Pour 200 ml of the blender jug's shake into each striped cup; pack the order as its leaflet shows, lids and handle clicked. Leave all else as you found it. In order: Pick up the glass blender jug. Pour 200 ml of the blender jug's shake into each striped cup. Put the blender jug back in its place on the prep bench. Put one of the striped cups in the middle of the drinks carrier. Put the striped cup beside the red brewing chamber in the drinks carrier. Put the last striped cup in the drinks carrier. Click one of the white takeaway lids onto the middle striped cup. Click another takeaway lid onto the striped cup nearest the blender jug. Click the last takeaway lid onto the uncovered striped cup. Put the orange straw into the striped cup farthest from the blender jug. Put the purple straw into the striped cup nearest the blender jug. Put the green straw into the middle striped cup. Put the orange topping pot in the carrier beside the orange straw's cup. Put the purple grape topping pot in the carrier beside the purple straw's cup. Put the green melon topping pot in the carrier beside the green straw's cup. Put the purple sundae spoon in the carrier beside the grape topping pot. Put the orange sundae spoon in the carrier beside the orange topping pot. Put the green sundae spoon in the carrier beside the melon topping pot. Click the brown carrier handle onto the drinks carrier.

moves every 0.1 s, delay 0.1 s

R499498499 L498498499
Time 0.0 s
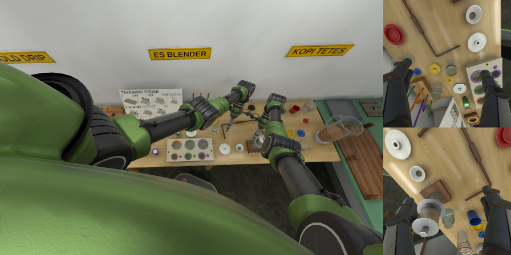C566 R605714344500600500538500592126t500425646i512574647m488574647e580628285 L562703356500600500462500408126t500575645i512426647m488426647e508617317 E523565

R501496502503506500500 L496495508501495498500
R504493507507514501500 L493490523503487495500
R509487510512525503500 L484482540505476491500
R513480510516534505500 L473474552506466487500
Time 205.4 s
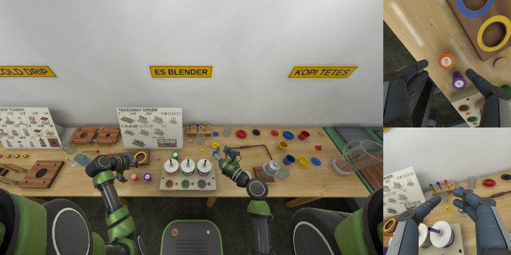C552 R544653340496540591597523494022t500480646i512519647m488519647e547651207 L413698325500600500557500582071t500545645i512456646m488456646e448659239 E500552

hold
hold
hold
hold
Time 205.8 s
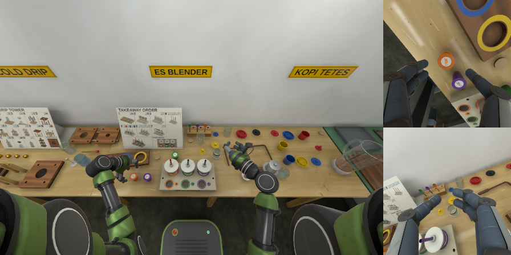C552 R551651342501546589596525486022t500480646i512519647m488519647e546652209 L413698325500600499557500582071t500545645i512456646m488456646e447659239 E500552

hold
hold
hold
hold
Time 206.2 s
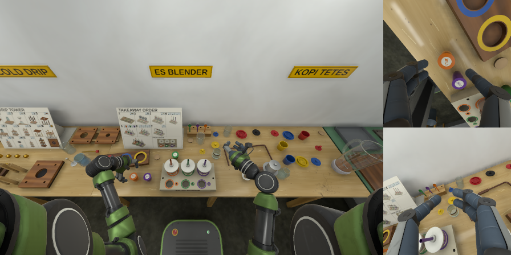C552 R551651342501545589596525486022t500480646i512519647m488519647e546652209 L413698325500600500557500582071t500545645i512456646m488456646e447659239 E500552

L500500500
hold
hold
hold
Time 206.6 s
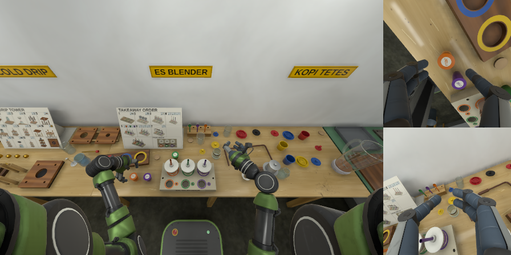C552 R550651342501545589596525486022t500480646i512519647m488519647e546652209 L412698325500600500557500582071t500545645i512456646m488456646e447659239 E500552

L500507499t500496500i500504500m500505500
L500515499501499500500t500495500i500505500
L501524499t500495500i500505500m500505500
L501526499t500495500i500505500m500505500
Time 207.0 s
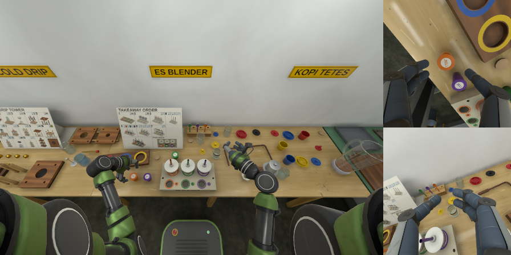C552 R550651342501545589596525486022t500480646i512519647m488519647e546652209 L412702325500600500557500582064t500541645i512459646m488460646e448659238 E500552

L500525499t500495500i500505500m500505500
L500521499t500495500i500505500m500505500
L500515500t500495500i500505500m500505500
L500510500t500495500i500505500m500505500
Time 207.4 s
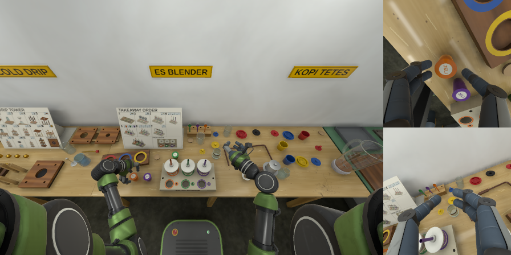C552 R550651342501545589596525486022t500480646i512519647m488519647e546652209 L413710325500600500556500583054t500536645i512465647m488465646e448659237 E500552

L500505499t500495500i500505500m500505500
L500502499t500495500i500505500m500505500
Lt500495500i500505500m500505500
Lt500495500i500505500m500504500
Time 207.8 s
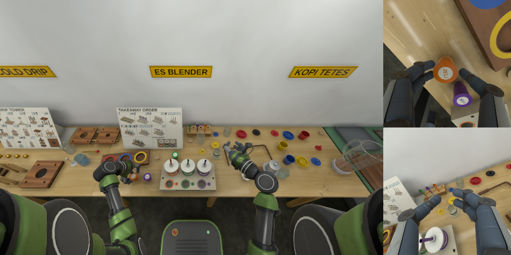C552 R550651342501545589596525486022t500480646i512519647m488519647e546652209 L412712325500600500556500583043t500530645i512470647m488470646e448659237 E500552

Lt500495500i500505500m500504500
Lt500495500i500505500m500504500
Lt500501500i500501500m500501500
Lt500497499i500502499m500502500
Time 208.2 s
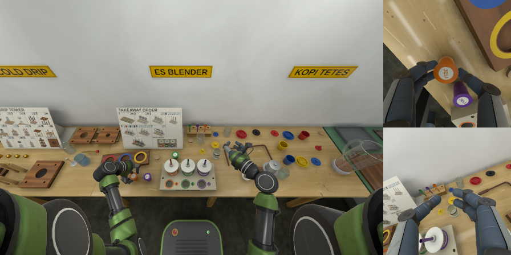C552 R550651342501545589596525486022t500480646i512519647m488519647e546652209 L412712325500600500556500583035t500526646i512474647m488473647e448659237 E500552

Lt500494498i500504499m500504499
Lt500490497i500506498m500506498
hold
R501499501499500500500 L500496499i500507498m500507498
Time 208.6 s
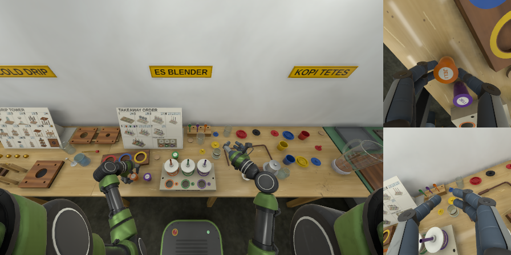C552 R550651342501545589596525486022t500480646i512519647m488519647e546652209 L412712325500600500556500583033t500524645i512475646m488474646e448659237 E500552

R506494512495501501500 L501480499500501500500
R513487524490502503500 L506463499500502500500m500506499
R528479533485507505500 L524454496500507500500
R542475533483512505500 L545456492500512500500
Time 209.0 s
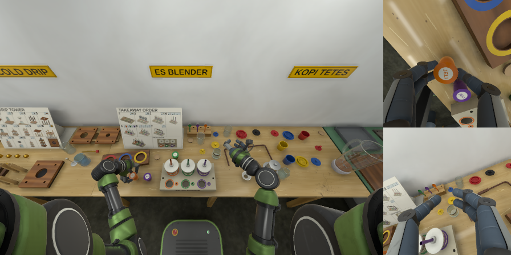C552 R553648347501551586595526483022t500480646i512519647m488519647e549656222 L414705325500600501557499582032t500524645i512475646m488474646e449659237 E500552

R557473526484517505500 L564466487500517500500
R565473516486520504500 L574476483500520500500
R567474506489521504500 L579483481500522499500
R564476499491521504500 L581487482500522499500
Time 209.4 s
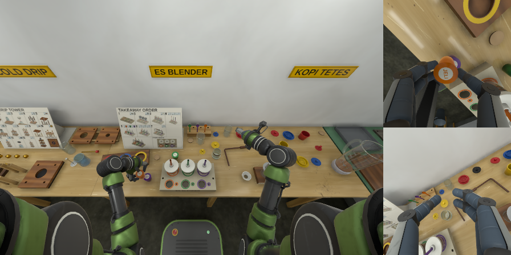C552 R572640355513567573588526461022t500480646i512519647m488519647e556659245 L434693320499600501572500569032t500524645i512475646m488474646e449657227 E500552

R552480496493517503500 L579493484500522499500
R539485496495513502500 L574500485500520499500
R521491497497508501500 L556512488500516499500
R509496498 L535521491500510499500
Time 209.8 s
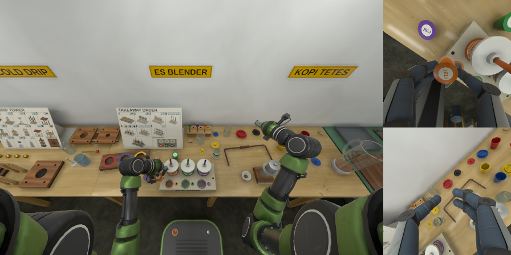C552 R590634355524573564578525442022t500480646i512519647m488519647e561658255 L461691316499600501587500549032t500524645i512475646m488474646e443657223 E500552

L516519495
L505511497
L501503499
L500501499500500499500
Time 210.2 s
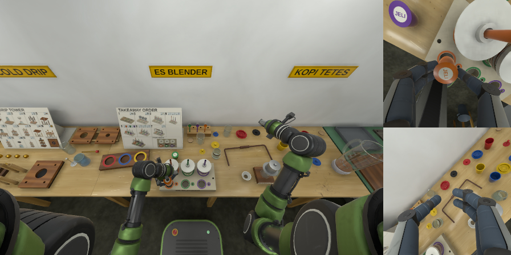C552 R591633354525574563576525440022t500480646i512519647m488519647e561658256 L467697314500600501590500543032t500524645i512475646m488474646e442656222 E500552

hold
hold
hold
Rt500492500i500508500m500508500 L499503499
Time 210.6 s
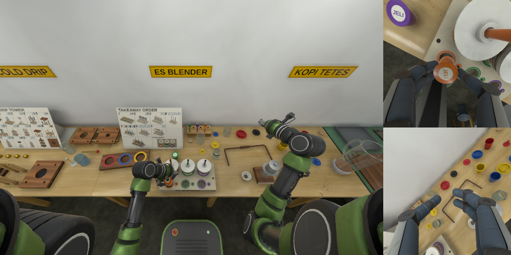C552 R591633354525574563576525440022t500480646i512519647m488519647e561658255 L467697314500600500590499543032t500524645i512475646m488474646e442656221 E500552

L500508500499501500500
L500512500
L500514500
L500516499
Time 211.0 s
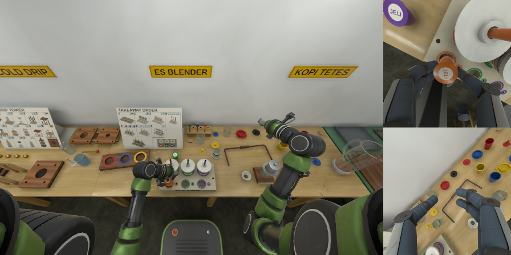C552 R591633354525574563576525440036t500472646i512526647m488526647e561658256 L467700314500600499591500542032t500524645i512475646m488474646e442656222 E500552

Ri500501500 L499517499
L500518499
L500518499
L500515499
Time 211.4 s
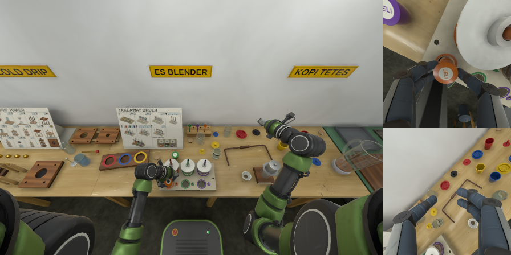C552 R591633354525574563576525440038t500472646i512527647m488527647e561658256 L467706314500600499591500543032t500524645i512475646m488474646e442656221 E500552

L499510499
L499506499
L500503499
L500501499
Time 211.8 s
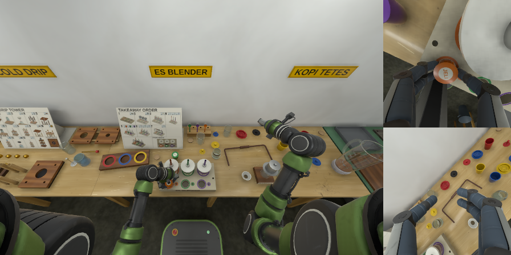C552 R591633354525574563576525440038t500472646i512527647m488527647e561658255 L467710314500600499591500542032t500524645i512475646m488474646e442656221 E500552

hold
hold
hold
Lt500495499i500505499m500505499
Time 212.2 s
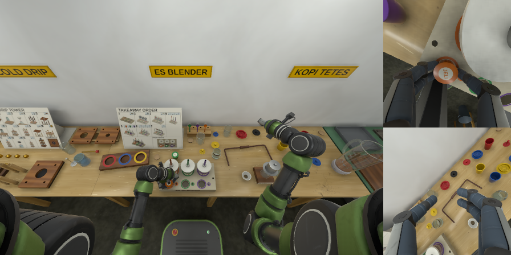C552 R591633354525574563576525440038t500472646i512527647m488527647e561658256 L467710314500600499591500542032t500524645i512475646m488474646e442656221 E500552

L500498499t500498500i500502500m500502500
Lt500501500i500499500m500499500
L500498499t500502500i500498500m500498500
L500498499t500503500i500497500m500497500
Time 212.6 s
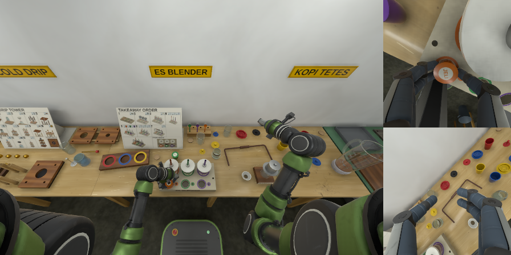C552 R591633354525574563576525440038t500472646i512527647m488527647e561658256 L467710314500600499591500542035t500526645i512474646m488473647e442656221 E500552

L499495499t500504500i500496500m500496500
L497482498t500513500i500488500m500488500
L493470493500499500500t500517500i500484500m500484500
L478469479500497501500i500487500m500487500
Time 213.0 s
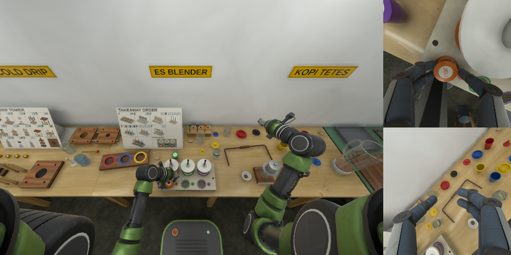C552 R591633354525574563576525440038t500472646i512527647m488527647e561658255 L467707314500600500591500542050t500534645i512467647m488466647e442656220 E500552

L462477467500494501500t500508500m500493500
L447489479500491501500
R500499498 L440496503500490500500
L440500531500490500500
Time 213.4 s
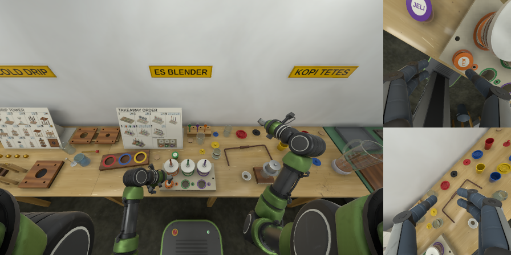C552 R591633355525573563576525441038t500472646i512527647m488527647e561658256 L454699307500600500587500549071t500545645i512457647m488457647e449654214 E500552

L446499546500492501500
L457498546500494501500
L469496536
L482496520501498501500
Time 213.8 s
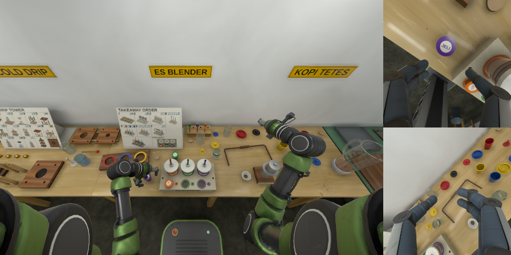C552 R591633354525574563576525440038t500472646i512527647m488527647e561658255 L436699320500600500582500557071t500545645i512457647m488456647e449658231 E500552

L492497508
hold
hold
L500500500500500500500
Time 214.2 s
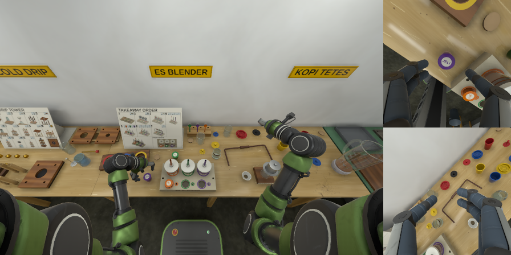C552 R591633354525573563576525440038t500472646i512527647m488527647e561658256 L433698324499600500582500558071t500545645i512457647m488456647e448658234 E500552

hold
hold
hold
hold
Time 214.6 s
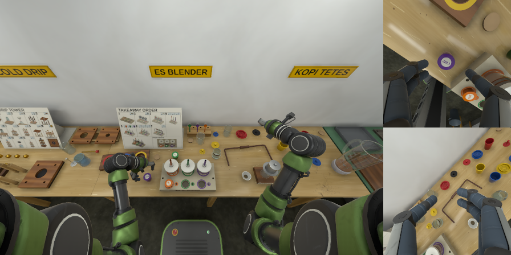C552 R591633354525574563576525440038t500472646i512527647m488527647e561658255 L433698324500600500582500558071t500545645i512457647m488456647e448658234 E500552

L500507499t500495500i500505500m500505500
L500516499
L500524499t500495500i500505500m500505500
L500526499t500495500i500505500m500505500
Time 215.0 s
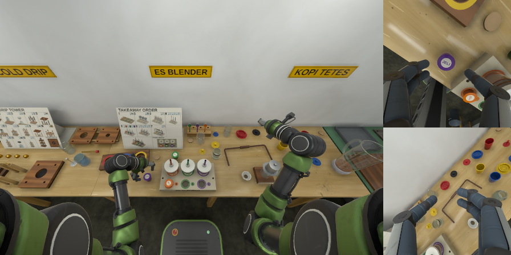C552 R591633354525573563576525440038t500472646i512527647m488527647e561658255 L433702324500600500582500558063t500541645i512460647m488460647e448658233 E500552

L500525499t500495500i500505500m500505500
L500521499t500495500i500505500m500505500
L500515499t500495500i500505500m500505500
L500510499t500495500i500505500m500505500
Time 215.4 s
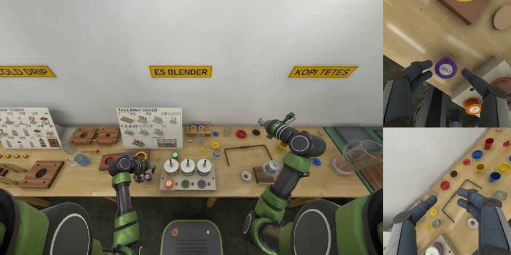C552 R591633354525574563576525440038t500472646i512527647m488527647e561658255 L433710324500600500582500558053t500536645i512465647m488465647e448658232 E500552

L500505499t500495500i500505500m500505500
Lt500495500i500505500m500505500
L500500499t500495500i500505500m500505500
Lt500495500i500505500m500505500
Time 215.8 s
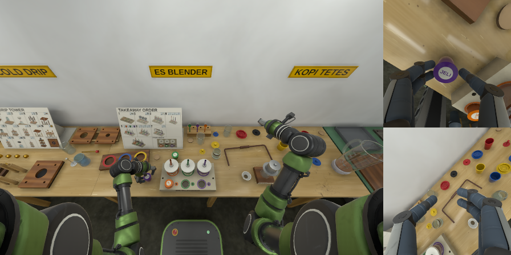C552 R591633354525574563576525440038t500472646i512527647m488527647e561658255 L433712324500600500582500558042t500530645i512471647m488471647e448658232 E500552

Lt500495500i500505500m500505500
Lt500501500i500505500m500501500
Lt500498499i500501499m500502499
Lt500495499i500503499m500504499
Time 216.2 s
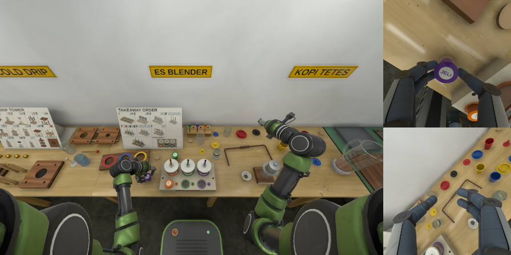C552 R591633354525574563576525440038t500472646i512527647m488527647e561658255 L433712324500600500582500558037t500528646i512475647m488473647e448658232 E500552

Lt500490497i500504498m500506498
L500497499i500506499
L501481499t500492498m500507498
L505463498i500507499
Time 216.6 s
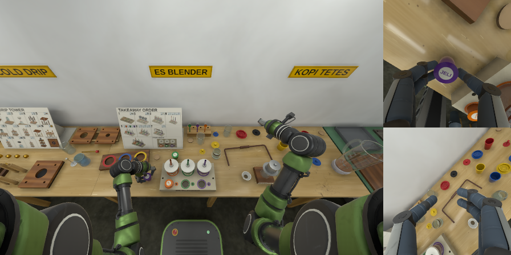C552 R591633354525574563576525440038t500472646i512527647m488527647e561658255 L433712324500600500582500558033t500525644i512475646m488474646e448658232 E500552

L520450492499502500500
L539448485498504501500
L556455475497506502500
L564463468498507502500
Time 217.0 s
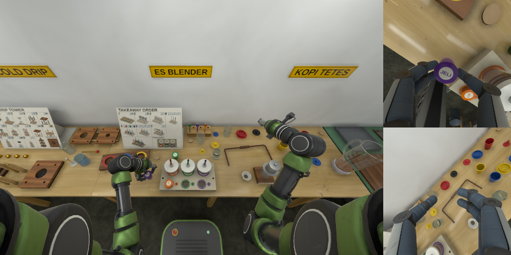C552 R591633354525573563576525440038t500472646i512527647m488527647e562658255 L442696321499600499583502556033t500525645i512475647m488474646e447658229 E500552

L569471464499508501500
L571477465499509500500
L575488476500510499500
L578500488500511498500
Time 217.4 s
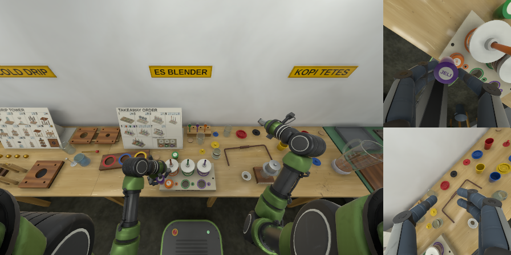C552 R591633354525573563576525440038t500472646i512527647m488527647e561658256 L465686310496600498588504547033t500525645i512475647m488475646e440656222 E500552

L580512501500511497500
L580519508500511497500
L579524512501510497500
L575524512501509497500
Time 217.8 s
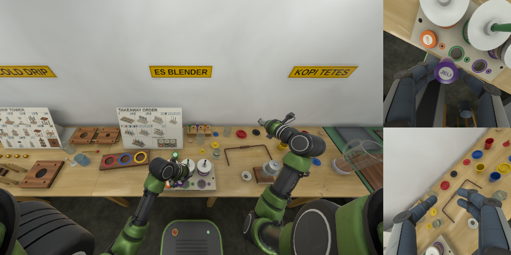C552 R591633355525574563576525440038t500472646i512527647m488527647e561658255 L492689310497600498593503535033t500525645i512475647m488475646e439658233 E500552

L563521510501507497500
L547515507501506498500
L528509504
hold
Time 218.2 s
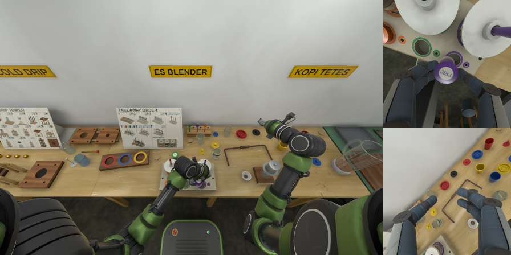C552 R591633354525574563576525440038t500472646i512527647m488527647e561658255 L513696313499600500596501527033t500525645i512475647m488475646e444659243 E500552

L503501500
hold
hold
hold
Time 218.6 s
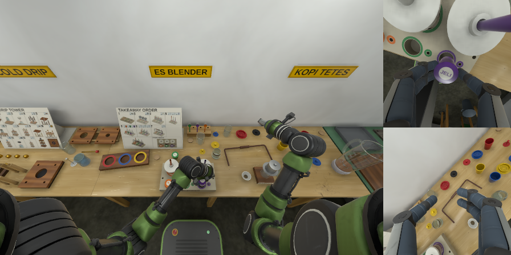C552 R591633354525574563576525440038t500472646i512527647m488527647e561658255 L515697314500600500596500527033t500525645i512475647m488475646e445659243 E500552

hold
hold
hold
L498500499
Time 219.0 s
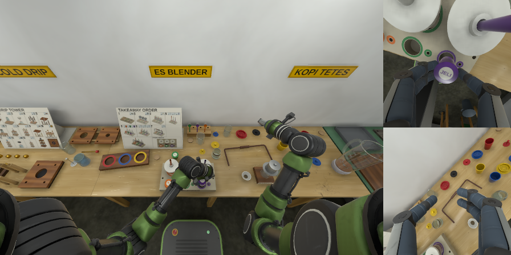C552 R591633354525574563576525440038t500472646i512527647m488527647e561658255 L515697314500600500596500527033t500525645i512475647m488475646e444659243 E500552

hold
hold
hold
L500503499
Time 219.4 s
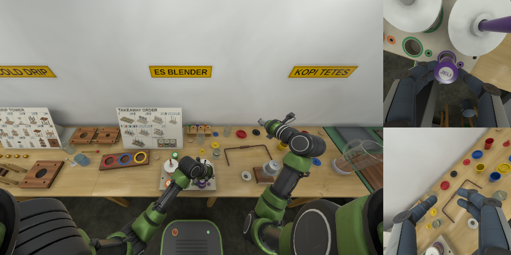C552 R591633354525574563576525440038t500472646i512527647m488527647e561658255 L514697314500600500596500527033t500525645i512475647m488475646e444659243 E500552

L500508500
L500512499
L499514499
L499516499
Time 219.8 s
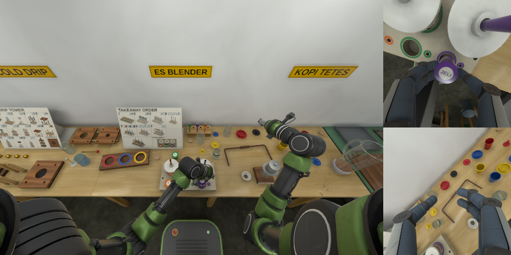C552 R591633354525574563576525440038t500472646i512527647m488527647e561658255 L514700314500600500596500527033t500525645i512475647m488475646e444659243 E500552

L499517499
L499518499500500499500
L500517499
L500515499
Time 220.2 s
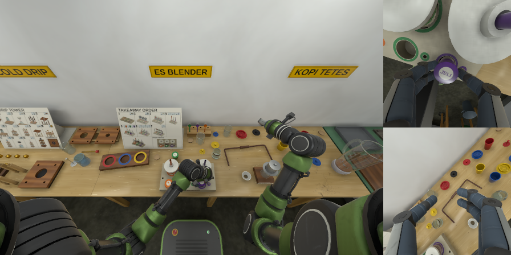C552 R591633354525574563576525440038t500472646i512527647m488527647e561658255 L514706314500600500596500527033t500525645i512475647m488475646e443659242 E500552

L500510499
L499506499
L499503499
hold
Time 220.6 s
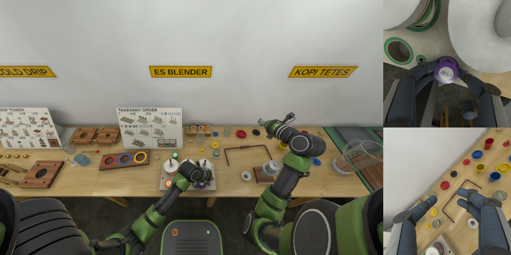C552 R591633354525574563576525440038t500472646i512527647m488527647e561658255 L515710314500600500596500527033t500525645i512475647m488475646e443659242 E500552

hold
hold
Lt500495499i500505498m500505499
L499498499t500498500i500502500m500502500
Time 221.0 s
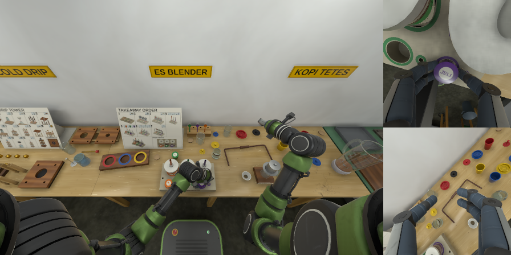C552 R591633354525574563576525440038t500472646i512527647m488527647e561658255 L514710314500600500596500527033t500525645i512475647m488475646e443659242 E500552

Lt500501500i500499500m500499500
Lt500502500i500498500m500498500
L500498500t500503500i500497500m500497500
L500495500t500504500i500496500m500496500
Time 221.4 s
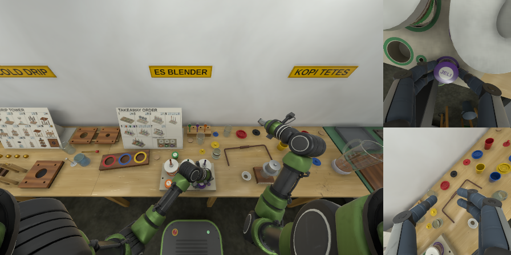C552 R591633354525574563576525440038t500472646i512527647m488527647e561658255 L514710314500600500596500527037t500527645i512474647m488473646e443659242 E500552

L499482500t500512500i500487500m500488500
L496467500502500499500t500516500i500484500m500484500
L486452503505501495500m500487500
L474444507508501491500
